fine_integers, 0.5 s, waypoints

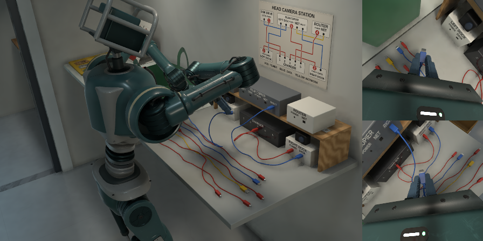R 431 -57 212, 46 -34 -82, -59 -81 0, 15. L 424 242 140, 45 36 -82, 61 -79 -1, 15. Base. Camera -390 -1240 933, 40 79 -46, 86 -49 -9
43145,-5689,21152,26914,-8696,8501,1457,42380,24211,13950,-26654,-9131,-8396,1461,0,0,0

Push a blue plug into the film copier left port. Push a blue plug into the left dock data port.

46955,6145,22202,28933,-3988,9134,0,45388,26592,12717,-28782,-4251,-9058,0,-11,2,-1
